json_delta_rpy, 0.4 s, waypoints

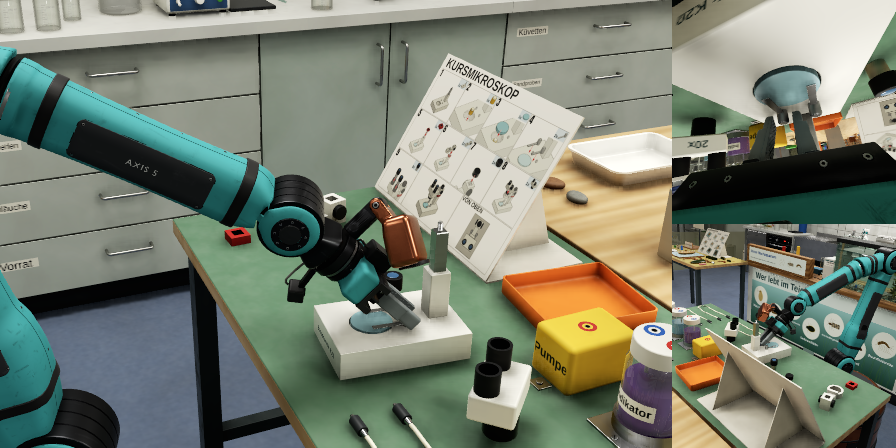R 429 -314 64, 56 -44 -70, 61 79 0, 25. Camera -392 -940 685, 66 61 -43, 69 -73 1

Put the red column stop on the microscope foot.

{"arm": {"position": {"x": -19.5, "y": 70.2, "z": 33.6}, "rotation": {"roll": 0.0, "pitch": -0.1, "yaw": 2.1}}}
